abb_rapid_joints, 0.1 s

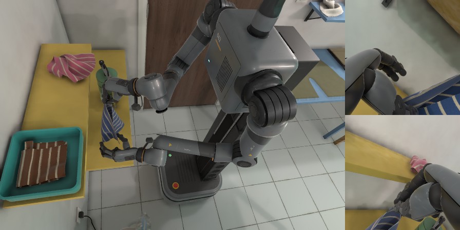R joints 21 6 -52 108 -40 -102 81, 525 -19 357, 40 -6 -92, 77 -53 37, 0, tips 19 41 124, 24 51 125, 6 39 120, -14 43 56. L joints -14 6 -26 93 29 4 56, 531 58 168, 52 -84 -18, -85 -53 0, 62, tips 17 -8 124, 27 -86 125, 6 -86 125, -13 -40 67. Torso joints 817. Base. Camera 456 503 1026, -21 -53 -82, -97 18 14
T_ROB_R: MoveAbsJ [21.1,6.2,-52.0,107.6,-39.6,-101.7,80.6], vmax, fine, tool0;
T_ROB_R: g_MoveTo 0.0;
T_ROB_R: Set_thumb [18.6,41.0,123.9];
T_ROB_R: Set_index [23.8,51.0,125.1];
T_ROB_R: Set_middle [5.6,39.1,120.0];
T_ROB_R: Set_ring [-13.5,42.7,56.1];
T_ROB_L: MoveAbsJ [-14.0,6.4,-26.2,93.3,28.7,4.2,55.6], vmax, fine, tool0;
T_ROB_L: g_MoveTo 61.6;
T_ROB_L: Set_thumb [16.6,-7.8,123.8];
T_ROB_L: Set_index [27.1,-85.7,125.0];
T_ROB_L: Set_middle [5.6,-86.1,124.9];
T_ROB_L: Set_ring [-13.1,-40.1,66.7];
Set_torso [817.2];
Set_base [0.0,0.0,0.0];

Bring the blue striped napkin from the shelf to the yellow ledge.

T_ROB_R: Set_thumb [20.9,71.3,108.9];
T_ROB_R: Set_index [22.7,31.9,116.7];
T_ROB_R: Set_middle [5.6,33.4,116.1];
T_ROB_R: Set_ring [-13.4,42.7,56.0];
T_ROB_L: MoveAbsJ [-13.9,7.0,-26.4,92.9,29.0,4.8,55.9], vmax, fine, tool0;
T_ROB_L: g_MoveTo 62.0;
T_ROB_L: Set_thumb [16.7,-7.6,123.8];
T_ROB_L: Set_index [27.5,-85.9,125.0];
T_ROB_L: Set_middle [5.6,-86.3,124.9];
T_ROB_L: Set_ring [-13.3,-40.1,66.8];
